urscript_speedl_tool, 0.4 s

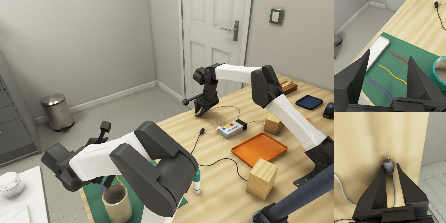R 110 627 943, -12 96 24, -58 -26 77, 26. L -203 467 543, 19 46 87, 81 43 -40, 75. Camera 644, -4 54 84, 100 8 0

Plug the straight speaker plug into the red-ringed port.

speedl(in_tool([0.001, -0.004, -0.002, 0.01, 0.01, -0.03]), a=5) # right
rq_move(238) # right
speedl(in_tool([0.000, 0.000, 0.000, 0.00, 0.00, 0.00]), a=5) # left
rq_move(0) # left
